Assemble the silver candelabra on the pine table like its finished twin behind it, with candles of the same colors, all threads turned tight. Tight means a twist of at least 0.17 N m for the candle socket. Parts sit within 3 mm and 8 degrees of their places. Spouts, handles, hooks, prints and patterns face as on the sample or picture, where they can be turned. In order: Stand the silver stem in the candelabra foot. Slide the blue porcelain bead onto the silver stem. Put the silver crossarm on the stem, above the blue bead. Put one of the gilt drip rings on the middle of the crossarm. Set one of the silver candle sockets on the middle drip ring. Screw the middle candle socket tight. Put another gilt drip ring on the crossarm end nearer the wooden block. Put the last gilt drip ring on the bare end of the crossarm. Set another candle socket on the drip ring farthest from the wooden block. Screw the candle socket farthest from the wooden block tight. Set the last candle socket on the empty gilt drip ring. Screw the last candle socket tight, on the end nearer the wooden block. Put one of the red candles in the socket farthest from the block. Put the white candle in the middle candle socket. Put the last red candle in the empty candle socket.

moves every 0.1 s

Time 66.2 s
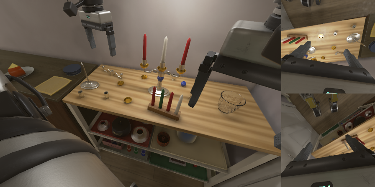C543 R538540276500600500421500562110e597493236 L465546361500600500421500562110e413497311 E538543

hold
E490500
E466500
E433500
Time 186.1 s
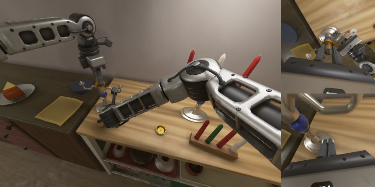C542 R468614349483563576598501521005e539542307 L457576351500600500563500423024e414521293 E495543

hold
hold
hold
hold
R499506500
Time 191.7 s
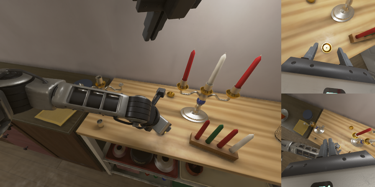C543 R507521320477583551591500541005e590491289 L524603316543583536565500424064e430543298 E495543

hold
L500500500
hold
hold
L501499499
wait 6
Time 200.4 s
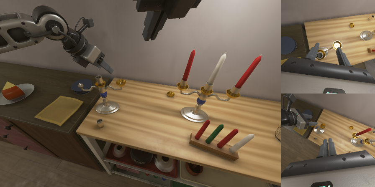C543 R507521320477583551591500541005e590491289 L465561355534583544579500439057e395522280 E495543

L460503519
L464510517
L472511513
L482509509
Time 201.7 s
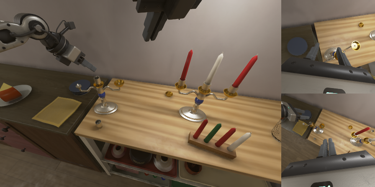C543 R507521320477583551591500541005e589491290 L446566363534583544579500439057e391526276 E495543

R501500500 L502500500 B500500460
B500500448
R501500500 L501500500 B500500439
B500500432
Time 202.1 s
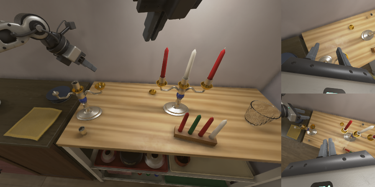C543 R507521320477583551591500541005e588491291 L447566363534583544579500438057e390526274 E495543

R501500500 L501499501 B500500429
B500500428
L500500500 B500500430
B500500435
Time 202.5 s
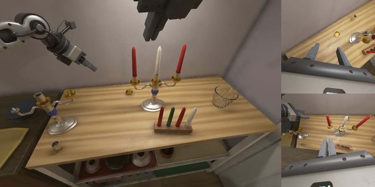C543 R507521320477583550591500541005e588491291 L447565363534583544579500439057e390526274 E495543

B500500442
B500500452
L499500499 B500500464
R499500499 B500500478
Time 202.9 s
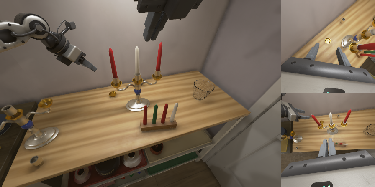C543 R507521320477583550591500541005e590491289 L447566363534583544579500439057e391526276 E495543

B500500491
R498500500 L498500500
hold
hold
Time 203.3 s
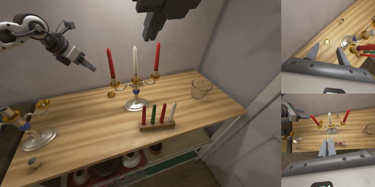C543 R507521320477583551591500541005e590491289 L446566363534583544579500439057e392526277 E495543

hold
L503509503500501500507
L505520506
L508531509500502500500
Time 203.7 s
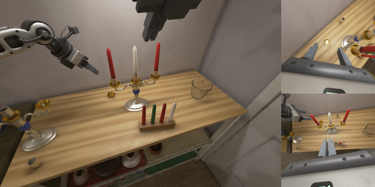C543 R507521320477583551591500541005e590491289 L448571365535583544578500438064e393528278 E495543

L510537511500502500500
L511540512500502500500
L511540512500503500500
L511540511501503500500
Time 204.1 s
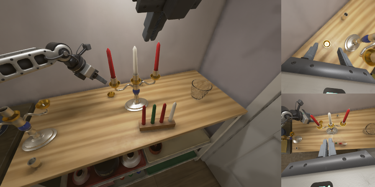C543 R507521320477583551591500541005e590491289 L453589370537583542575500434064e398536283 E495543

L511538511501502500500
L509532510500502500500
L507523507
L504514504
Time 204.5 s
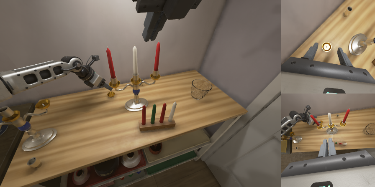C543 R507521320477583551591500541005e590491289 L457602374538583541574500432064e404543287 E495543

L502508502
L501504501501501500500
L500501501
L499499500500500500500
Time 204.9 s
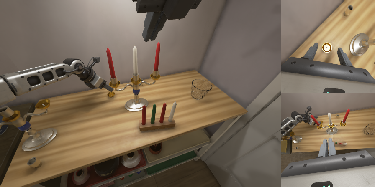C543 R507521320477583551591500541005e590491289 L457603374538583541573500432064e405545288 E495543

L500499500
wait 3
L500500500
hold
hold
L501509501
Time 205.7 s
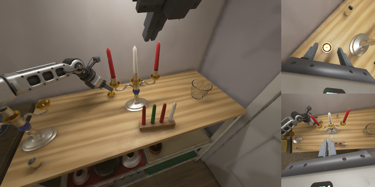C543 R507521320477583551591500541005e590491289 L457603374538583541573500432064e405544288 E495543

L503517502
L504522503
L503523504
L503521503
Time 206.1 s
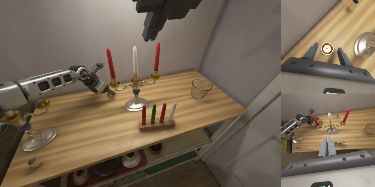C543 R507521320477583551591500541005e590491289 L458613376538583541573500432064e409549289 E495543

L502517502
L502512502
L501508501
L501504500
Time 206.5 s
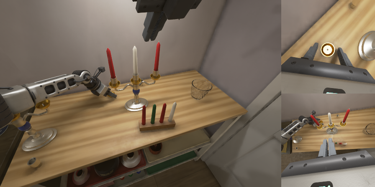C543 R507521320477583551591500541005e590491289 L459618376538583541573500432064e412552289 E495543

L500502500
hold
L500500500500500500460
L500499500500500500460
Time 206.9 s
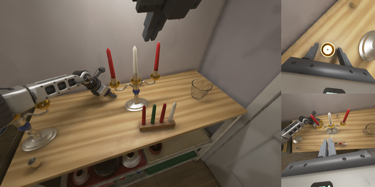C543 R507521320477583551591500541005e590491289 L459618376538583541573500432046e412553289 E495543

L500499500500500500460
L500500500500500500490
L500500500500500500490
L500500500500500500490
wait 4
L500491500
L499481499
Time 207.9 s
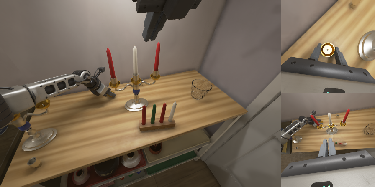C543 R507521320477583550591500541005e590491289 L459617376538583541573500432043e412552289 E495543

L492469495
L484462490500502500500
L477458484499503500500e471476485
L472459481499503500500e470478481
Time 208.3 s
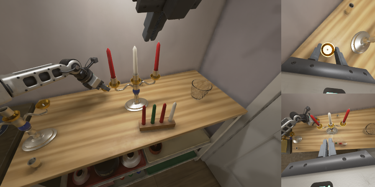C543 R507521320477583550591500541005e590491289 L454603373539583541572500431043e402543285 E495543

L469459480500503500500e471479479
L469459479500504500500
L469459479499504500500
L469459480499504499500
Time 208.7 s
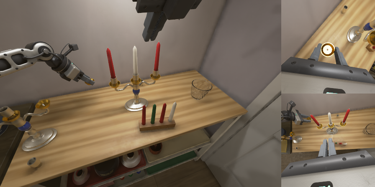C543 R507521320477583550591500541005e590491289 L439583363540583538568500427043e390535275 E495543

L469459480500504499500
L471460480500503500500
L476467483500502500500
L481475487500502500500
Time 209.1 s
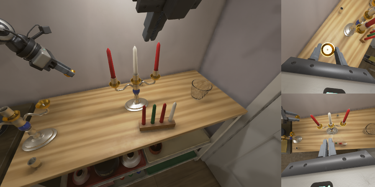C543 R507521320477583551591500541005e590491289 L427566355542583537565500424043e383530266 E495543

L488484493500502500500
L493492497
L497497499
hold
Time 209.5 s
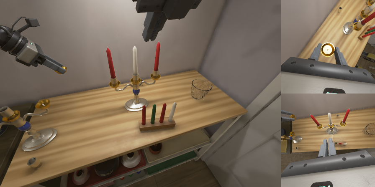C543 R507521320477583550591500541005e590491289 L423561353543583536564500423043e382529264 E495543

hold
hold
B500500503
B500500513
B500500527
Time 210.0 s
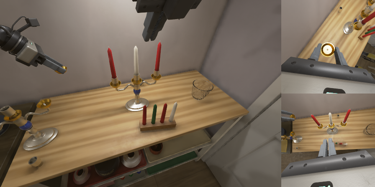C543 R507521320477583550591500541005e589491289 L423561353543583536564500423043e381529263 E495543

R499500500 L499500499 B500500541
B500500552
R499500500 L499500499 B500500561
R499500500 L499500499 B500500568
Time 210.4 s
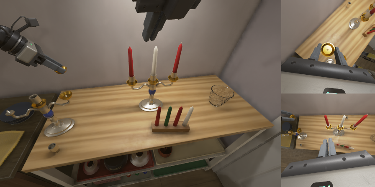C543 R506521320477583550591500541005e590491289 L423561352543583536564500423043e382529264 E495543

B500500572
B500500572
L500500500 B500500569
B500500564
